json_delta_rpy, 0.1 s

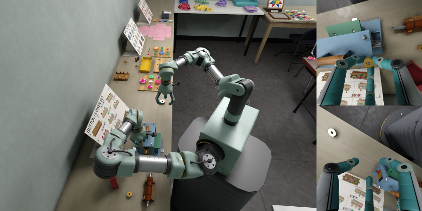R 443 -125 235, 1 -2 -100, -50 87 -2, 57, tips 0 -37 147, 31 18 147, -32 19 147. L 406 181 162, 0 -9 -100, -78 62 -6, 19, tips 0 17 145, 17 -12 147, -16 -4 145. Base. Camera -21 620 1056, 41 -59 -70, -82 -57 0

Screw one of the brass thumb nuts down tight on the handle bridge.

{"right": {"grip": 0.41}, "left": {"position": {"x": 0.0, "y": 0.1, "z": 0.6}, "rotation": {"roll": -0.5, "pitch": 0.0, "yaw": -0.1}, "grip": 0.03, "thumb": {"thumb_x": 0.5, "thumb_y": 4.5, "thumb_z": 2.2}, "index": {"index_x": 4.4, "index_y": -8.1, "index_z": 5.1}, "middle": {"middle_x": -8.4, "middle_y": 1.9, "middle_z": 4.0}}}
